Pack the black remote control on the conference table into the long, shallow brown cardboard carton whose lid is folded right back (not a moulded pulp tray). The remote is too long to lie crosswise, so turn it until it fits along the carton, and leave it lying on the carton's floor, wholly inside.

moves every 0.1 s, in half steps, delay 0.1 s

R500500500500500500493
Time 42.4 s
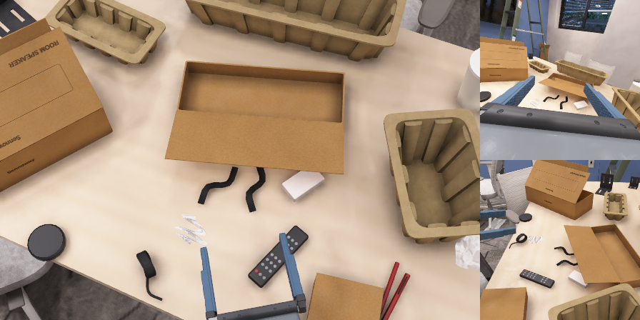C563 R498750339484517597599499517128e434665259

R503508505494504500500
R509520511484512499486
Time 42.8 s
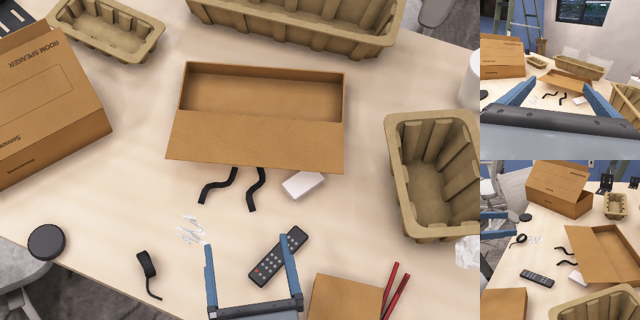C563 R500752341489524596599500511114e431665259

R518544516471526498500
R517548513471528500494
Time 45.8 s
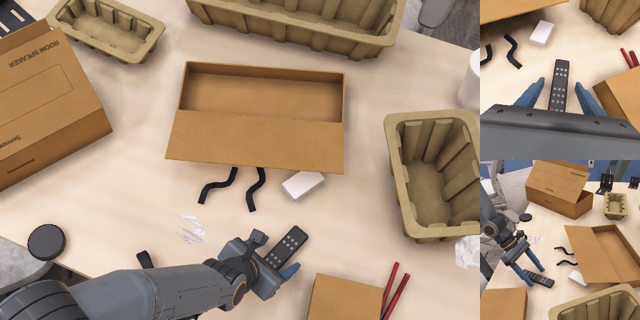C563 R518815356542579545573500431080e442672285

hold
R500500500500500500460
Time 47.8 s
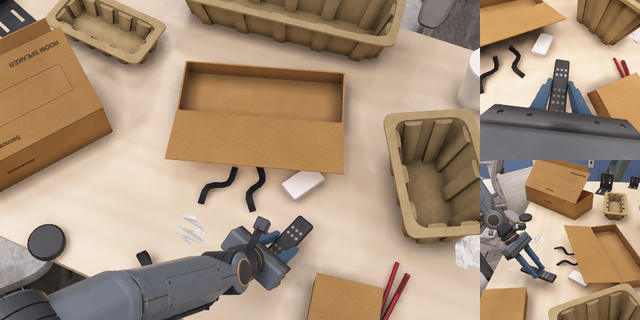C563 R520805358543578545572500431041e437669281

R513480512
R514482510
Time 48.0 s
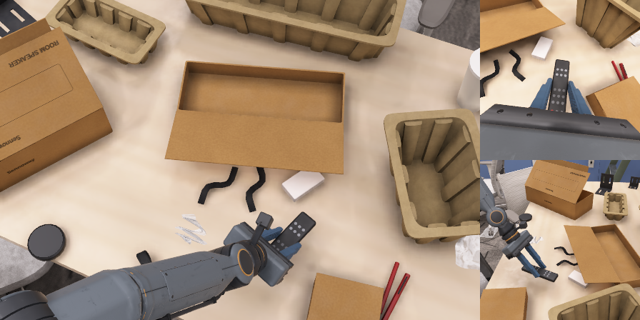C563 R522803360543578545572500431041e437669281

hold
hold
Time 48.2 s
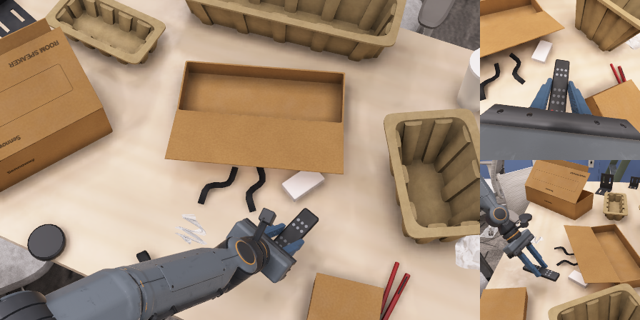C563 R523801361544578545572500431041e437669281

hold
hold
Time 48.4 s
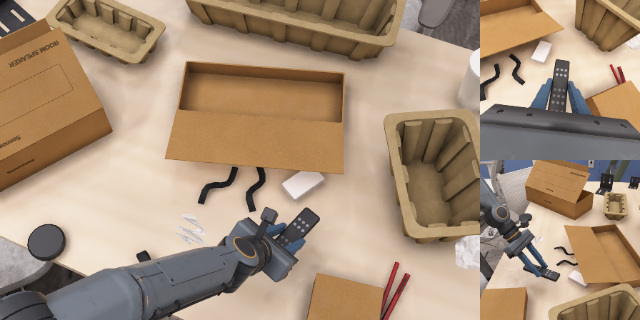C563 R524801361543578545572500431041e437669281

hold
hold
R500498500
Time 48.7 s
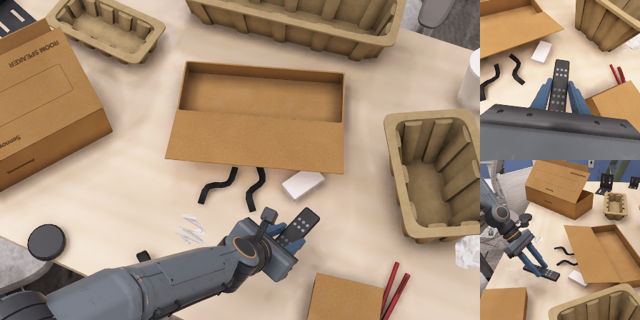C563 R524801361543578545572500431041e437669281

hold
hold
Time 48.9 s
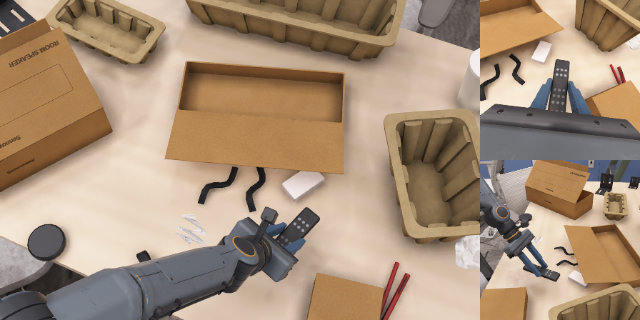C563 R524800361543578545572500431041e437669281

R500498500
hold
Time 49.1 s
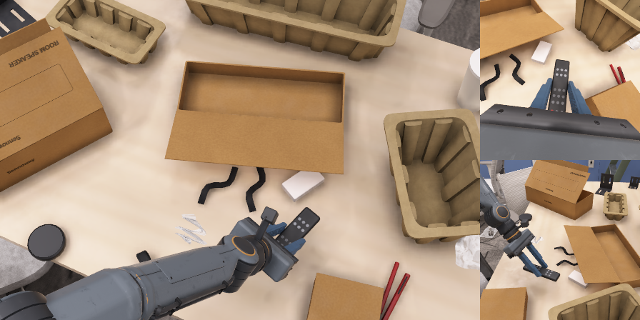C563 R524800361543578545572500431041e437669281

R501496502
R499490510501502498500
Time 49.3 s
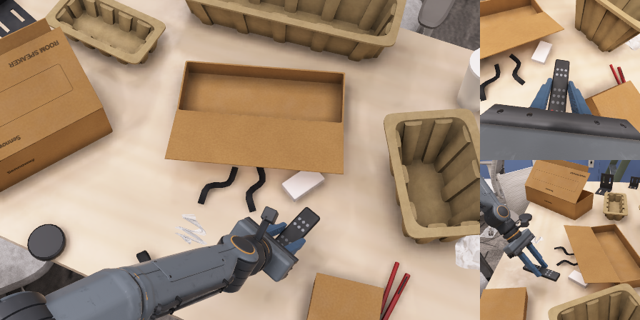C563 R524800361543578545572500431041e437669281

R497480518503506497500
R496474522503508497500
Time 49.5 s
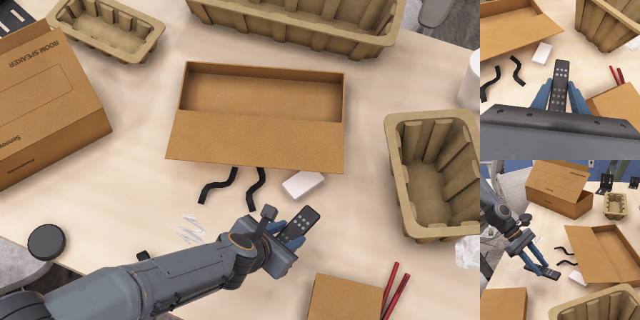C563 R524799362544578545572499430041e436669281

R499474525504508495500
R498470529504508495500
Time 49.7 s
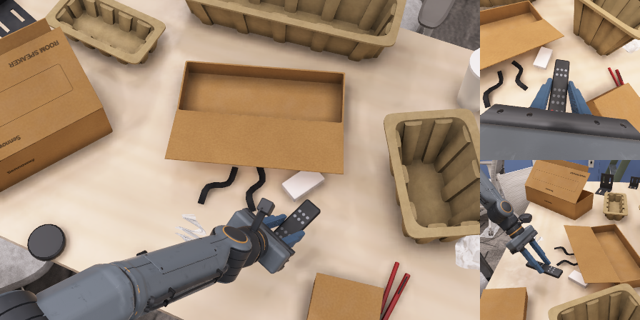C563 R523796365547576545570499428041e435669281

R499454548507512491500
R502438567509518490500
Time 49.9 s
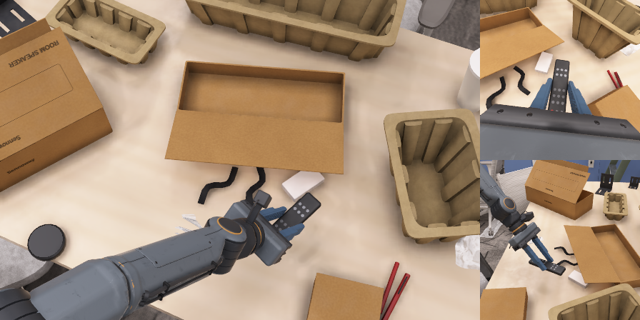C563 R523793368550574544567499426041e433668281

R500440579507520490500
R497450576504520495500
